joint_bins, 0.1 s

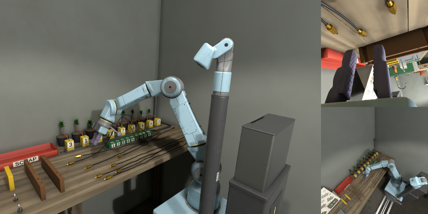R joints -11 24 20 97 12 55 -83, 505 318 103, 1 52 -85, -99 14 8, 24. Torso joints 327. Base. Camera -342 725 510, 68 -69 -23, -70 -71 5

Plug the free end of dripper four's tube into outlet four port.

124 135 129 121 123 128 125 86 128 128 128 128
